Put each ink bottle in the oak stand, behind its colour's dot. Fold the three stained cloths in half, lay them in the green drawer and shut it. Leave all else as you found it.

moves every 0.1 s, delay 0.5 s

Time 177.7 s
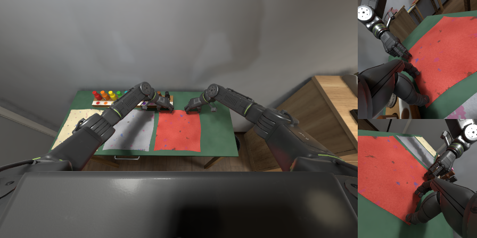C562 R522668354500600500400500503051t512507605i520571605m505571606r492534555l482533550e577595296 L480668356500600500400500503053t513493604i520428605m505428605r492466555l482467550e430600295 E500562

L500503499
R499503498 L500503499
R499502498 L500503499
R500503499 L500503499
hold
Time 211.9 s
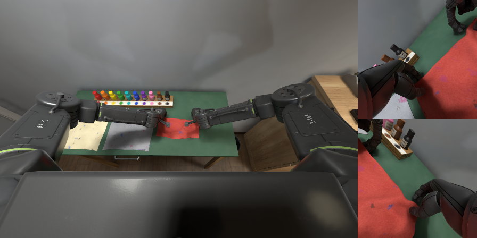C562 R523669343500600500490500600020t512523605i520556606m505556605r492534555l482533549e583577305 L478669343500600500478500402020t512477604i520444605m505444605r492466554l482467550e413580302 E500562

R501475502 L500475501e495483505
R502473507500499500500t500493500i500507500m500507500 L500473506500499500500t500507500i500494500m500494500
R503472512500498500500t500498500i500502500m500502500e506478505 L500472510500497500500t500503500i500498500m500498500
R504475514500497500500t500494500i500506500m500506500e506478504 L499475512t500507500i500494500m500494500
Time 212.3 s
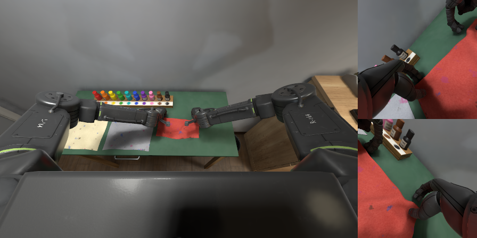C562 R523667343500600500490500600027t512520605i520559606m505559605r492534555l482533550e584576305 L478667344501600500478500402027t512480604i520441605m505441605r492466555l482467550e413579303 E500562

R504480512t501494500i500505500m500505500e504483503 L500480511500497500500t500506500i500495500m500494500
R503488507e501490502 L500487507i500495500m500495500
R502494503
Rt500499500
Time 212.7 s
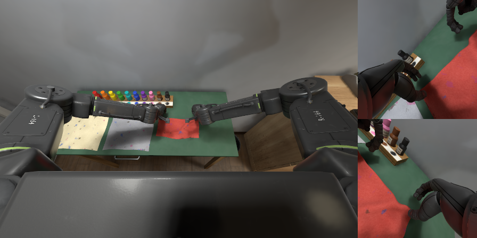C562 R524659345500600500490500599036t512515605i520564606m506564605r492534555l482533550e586569306 L477659345501600500479500402036t512485604i520436605m505436605r492466555l482467550e411573305 E500562

R500499499
hold
hold
B498506500
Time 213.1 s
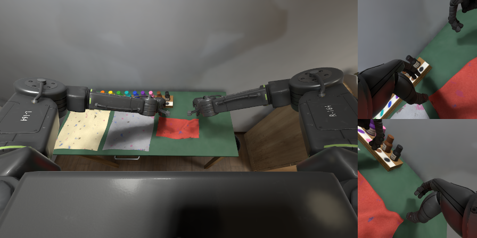C562 R525652349500600500487500599047t513509605i520569606m506569605r492534555l482533550e588565307 L477652349501600500482500402048t512491604i520431606m505430605r492466555l482467550e411569305 E500562

B495516500
B491528500
B488539501
B485548501
L497499499500500500500 B482555501
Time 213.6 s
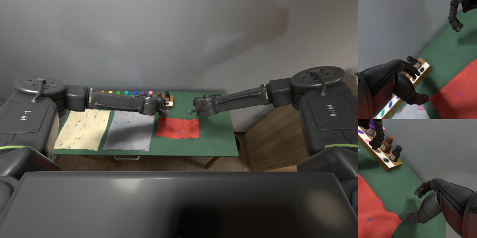C562 R525652349500600500487500599048t513509605i520569606m506570605r492534555l482533550e587565307 L477652349500600500482500402049t512491604i520430605m505430605r492466555l482467550e410569305 E500562

B480560501
L501499499 B480563501
B480563500
B480561500
